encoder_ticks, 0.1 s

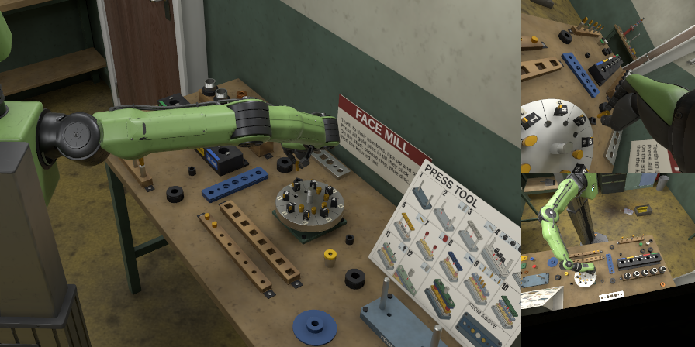R joints -46 98 57 52 52, 411 -622 948, 28 -14 -95, 66 75 9, 1, tips 15 36 123, 16 59 125, 6 45 62, -10 43 56. Torso joints 717. Base. Camera -1044 -579 2063, 78 3 -62, 4 -100 -1
1528,3162,2702,2644,2639,1,15,36,123,16,59,125,6,45,62,-10,43,56,717,0,0,2048

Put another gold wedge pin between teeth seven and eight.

1496,3169,2634,2788,2557,0,17,49,119,18,46,120,6,44,63,-10,43,56,717,0,0,2048
